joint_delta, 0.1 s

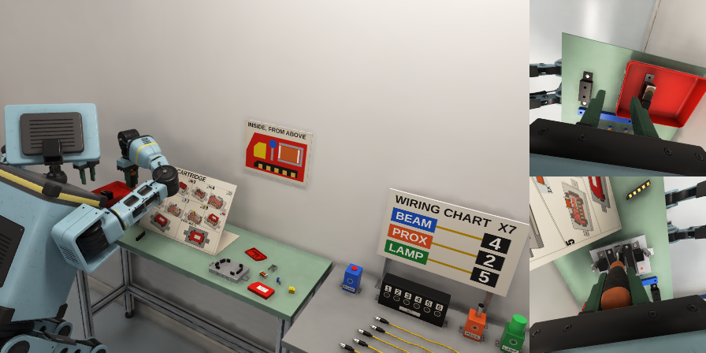R joints 139 12 -78 87 -74 105 -9, 479 -9 192, 1 1 -100, -100 5 -1, 29. L joints 135 55 -83 112 104 -103 -31, 464 269 131, 0 0 -100, 100 0 0, 40. Torso joints 336. Base. Camera -694 -1318 979, 81 44 -40, 50 -86 6

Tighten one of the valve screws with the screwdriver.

R483495522498484519209471 L499500500500500500500500 B500500500
